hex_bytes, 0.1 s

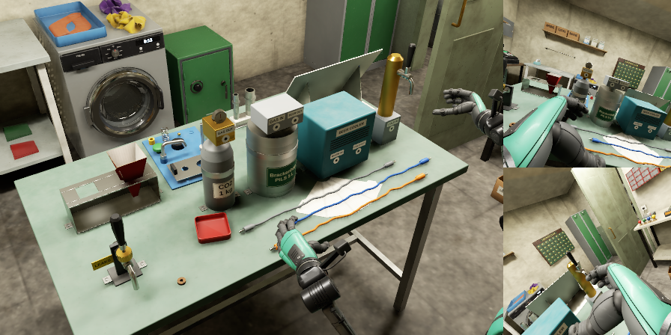R 557 745 1249, -78 30 56, 54 -14 83, 82, tips 15 -2 124, 21 95 126, 4 96 125, -12 96 122, -28 97 106. L 133 858 833, 38 46 80, 78 30 -55, 82, tips 15 2 124, 21 -95 126, 4 -95 125, -13 -96 122, -28 -97 106. Base. Camera 1083, 0 62 79, 100 1 0

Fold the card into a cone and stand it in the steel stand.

78C78D86A7847D37315C68008338028007D98018007C78008007C77FF80D7CF8218767E590C7AA7497E25C98007CD80280082780180083A80080083A7FF801831821800800800
